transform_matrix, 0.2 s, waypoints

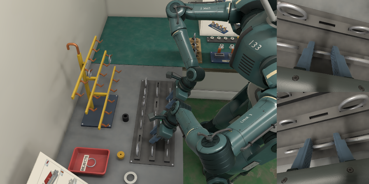R 383 -44 36, 50 -2 -87, -8 -100 -2, 41. L 458 149 34, 50 -4 -87, -7 -100 0, 33. Base. Camera 459 794 969, 5 -70 -72, -100 -4 -4
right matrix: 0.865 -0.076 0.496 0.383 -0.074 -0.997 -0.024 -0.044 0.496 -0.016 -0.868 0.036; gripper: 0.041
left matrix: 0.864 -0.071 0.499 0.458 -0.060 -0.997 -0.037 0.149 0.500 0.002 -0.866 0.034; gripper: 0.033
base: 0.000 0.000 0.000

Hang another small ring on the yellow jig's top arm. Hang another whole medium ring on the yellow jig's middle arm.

right matrix: 0.865 -0.076 0.496 0.384 -0.074 -0.997 -0.024 -0.045 0.496 -0.016 -0.868 0.061; gripper: 0.035
left matrix: 0.866 -0.071 0.495 0.459 -0.056 -0.997 -0.044 0.149 0.497 0.011 -0.868 0.062; gripper: 0.027
